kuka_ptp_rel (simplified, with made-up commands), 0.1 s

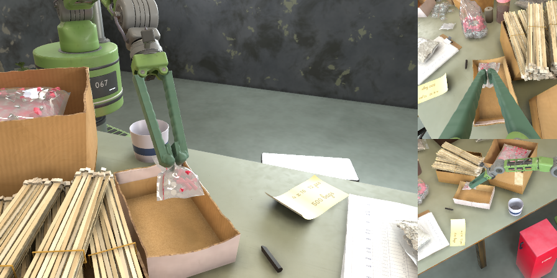R joints 24 69 34 -5 36 7, 974 -415 1023, 58 -31 -76, -48 -88 -1, 2. Torso joints 20. Camera 1407 -867 1382, -54 71 -46, 79 61 1

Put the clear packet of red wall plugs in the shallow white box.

PTP_REL {A1 0.13, A2 -0.01, A3 0.08, A4 0.14, A5 -0.07, A6 -0.20}
GRIP(1.6)
